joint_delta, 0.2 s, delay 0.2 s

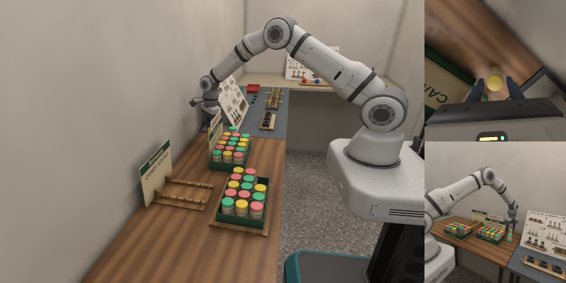R joints 27 53 76 0 51 -65, 644 -296 68, 0 0 -100, 62 -78 0, 50. Torso joints 539. Base. Camera 441 801 569, 16 -88 -45, -99 -16 -4

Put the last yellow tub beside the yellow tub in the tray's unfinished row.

R500508502500489500500 B500500500
